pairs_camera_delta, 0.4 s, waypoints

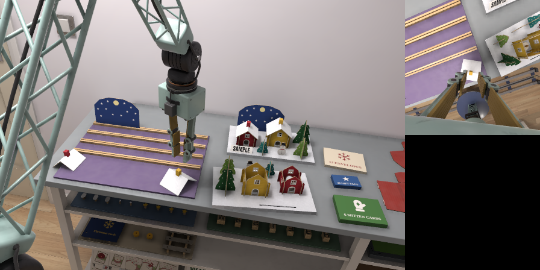R -68 56 1162, -4 82 58, 79 37 -48, 36. Camera 857, 5 -82 -57

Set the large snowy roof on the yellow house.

position x=-12 y=+45 z=+29 rotation rx=-0.4 ry=+0.1 rz=+1.3
